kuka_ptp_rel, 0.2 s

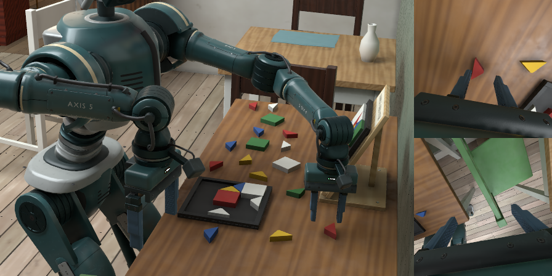R joints -14 112 16 106 110 -85 20, 386 -429 220, 0 0 -100, 0 -100 0, 110. L joints 81 3 -89 49 -97 84 -24, 577 21 45, 0 0 -100, -94 -33 0, 47. Torso joints 361. Base. Camera 857 -1276 818, -37 83 -41, 91 42 2

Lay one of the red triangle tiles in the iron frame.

L: PTP_REL {A1 -0.55, A2 -0.69, A3 -0.01, A4 -2.30, A5 -0.17, A6 -1.05, A7 -1.08}
L: GRIP(38.8)
